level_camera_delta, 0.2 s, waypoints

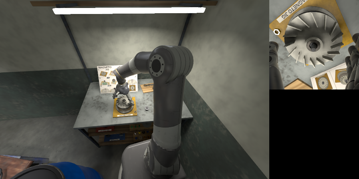R -97 630 512, -1 100 0, -85 -1 52, 152, tips 0 -93 176, 30 91 178, 0 91 178, -30 91 178. Camera 752, 0 70 71, 100 0 0

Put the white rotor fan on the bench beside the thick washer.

R500520500500500500499t500500500i500500500m500500500r500500500
